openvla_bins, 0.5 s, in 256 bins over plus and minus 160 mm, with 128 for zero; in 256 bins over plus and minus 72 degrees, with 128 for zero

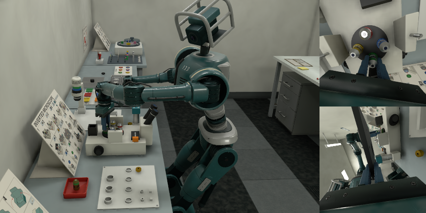R -194 -81 1881, 6 40 -91, -3 92 40, 10. L -274 102 1613, -2 92 39, -35 36 -86, 23. Base. Camera 847, 3 -92 -39

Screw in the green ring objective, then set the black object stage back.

128 128 128 128 128 128 0 128 127 128 127 157 140 32 128 128 128
